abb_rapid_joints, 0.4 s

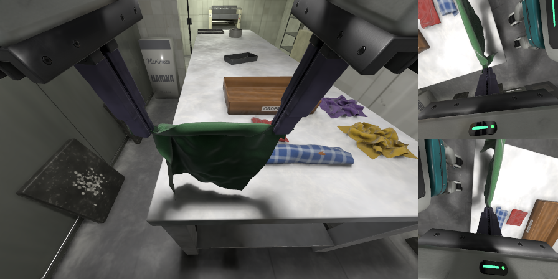R joints 130 35 -79 113 124 -104 -5, 324 -116 291, 18 0 -98, 98 0 18, 2. L joints 131 35 -81 113 125 -101 -17, 322 106 287, 17 -3 -99, -96 20 -17, 2. Torso joints 398. Base. Head 0 45. Camera 151 0 429, 71 0 -71, 0 -100 0
T_ROB_R: MoveAbsJ [129.6,34.5,-79.1,112.7,124.1,-104.5,-5.1], vmax, fine, tool0;
T_ROB_R: g_MoveTo 1.8;
T_ROB_L: MoveAbsJ [130.5,34.5,-80.7,113.2,124.9,-101.3,-16.7], vmax, fine, tool0;
T_ROB_L: g_MoveTo 1.9;
Set_torso [397.5];
Set_base [0.0,0.0,0.0];
Set_head [-0.1,44.9];

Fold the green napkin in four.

T_ROB_R: MoveAbsJ [130.1,32.6,-80.6,111.6,123.7,-103.1,-5.1], vmax, fine, tool0;
T_ROB_R: g_MoveTo 0.0;
T_ROB_L: MoveAbsJ [130.2,36.3,-81.4,114.0,124.3,-101.6,-15.6], vmax, fine, tool0;
T_ROB_L: g_MoveTo 0.0;
Set_head [-0.2,44.9];
